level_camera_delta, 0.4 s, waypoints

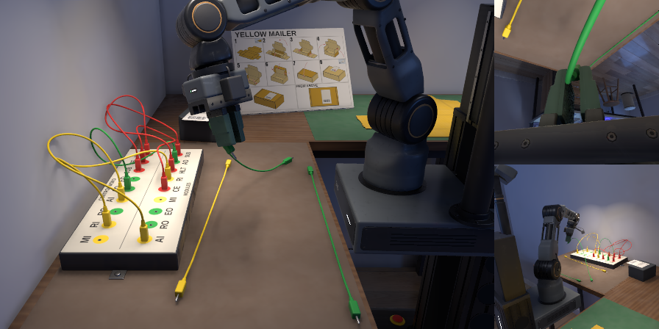R -28 246 685, 24 94 -25, 71 0 71, 11. Base. Camera 442, 0 40 92, 100 0 0

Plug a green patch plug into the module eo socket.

R425451528526458539490 B500500500
